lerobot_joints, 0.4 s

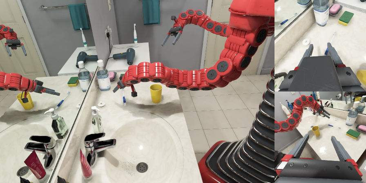R joints 49 23 -33 9 47 -35 129, 591 88 1088, -17 89 -43, 95 5 -29, 80. L joints 75 12 -27 22 -6 -35 -59, 621 510 936, 72 -6 -69, -10 -99 -2, 50. Torso joints 666. Camera -167 1050 1543, 63 -54 -56, -69 -72 -8
{"right_j1.pos": 48.9, "right_j2.pos": 22.9, "right_j3.pos": -32.7, "right_j4.pos": 8.8, "right_j5.pos": 47.1, "right_j6.pos": -34.9, "right_j7.pos": 129.1, "right_grip.pos": 100, "left_j1.pos": 74.7, "left_j2.pos": 11.7, "left_j3.pos": -26.9, "left_j4.pos": 22.3, "left_j5.pos": -5.5, "left_j6.pos": -35.1, "left_j7.pos": -58.8, "left_grip.pos": 63, "t1.pos": 666.1}

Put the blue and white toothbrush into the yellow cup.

{"right_j1.pos": 48.8, "right_j2.pos": 22.9, "right_j3.pos": -32.7, "right_j4.pos": 8.8, "right_j5.pos": 47.2, "right_j6.pos": -34.9, "right_j7.pos": 129.2, "right_grip.pos": 100, "left_j1.pos": 90.6, "left_j2.pos": 16.0, "left_j3.pos": -26.5, "left_j4.pos": 14.4, "left_j5.pos": 11.0, "left_j6.pos": -35.3, "left_j7.pos": -72.3, "left_grip.pos": 53, "t1.pos": 665.7}
